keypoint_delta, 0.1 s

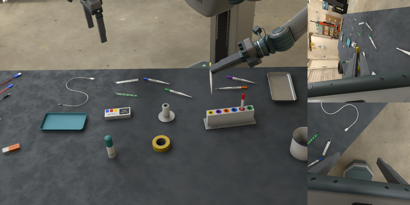R -319 883 1402, 0 100 0, -50 0 87, 128. L 145 899 1116, -91 42 -3, 38 84 38, 8. Camera 1046, -6 68 73, 100 9 0

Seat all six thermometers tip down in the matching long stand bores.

R500500500500500500500500500 L503502493488475478499489478
